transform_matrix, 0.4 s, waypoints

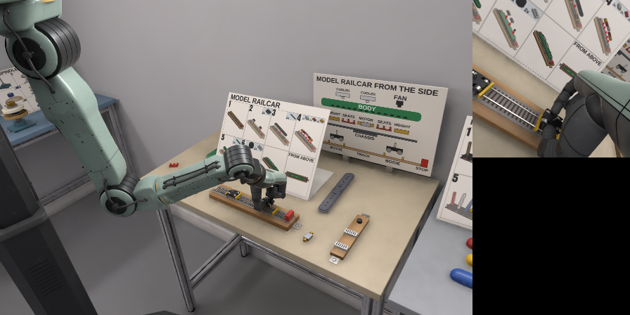R 489 -223 41, 0 0 -100, 98 18 0, 12, tips 23 34 129, 24 76 130, 8 54 76, -13 52 67. Base. Camera -63 -879 723, 49 71 -51, 78 -62 -12
matrix: -0.176 0.984 0.003 0.489 0.984 0.176 0.002 -0.223 0.001 0.003 -1.000 0.041; gripper: 0.012; thumb: 0.023 0.034 0.129; index: 0.024 0.076 0.130; middle: 0.008 0.054 0.076; ring: -0.013 0.052 0.067
base: 0.000 0.000 0.000

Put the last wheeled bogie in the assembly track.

matrix: -0.187 0.982 0.000 0.489 0.982 0.187 0.001 -0.231 0.001 0.000 -1.000 0.033; gripper: 0.000; thumb: 0.023 0.037 0.127; index: 0.024 0.071 0.128
